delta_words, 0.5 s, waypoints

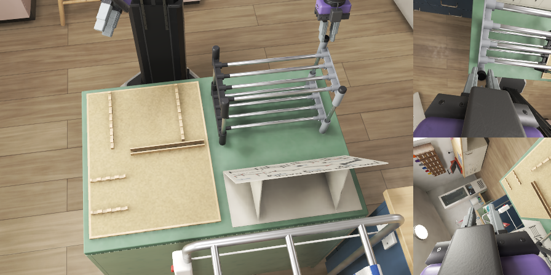R -277 944 848, -32 42 -85, 29 90 33, 32. L 389 1089 951, 2 96 -28, -100 0 -7, 22. Base. Camera 1357, 1 88 47, 100 -1 0

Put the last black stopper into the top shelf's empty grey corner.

R right 0 L right 1 tipaway 0 open 16
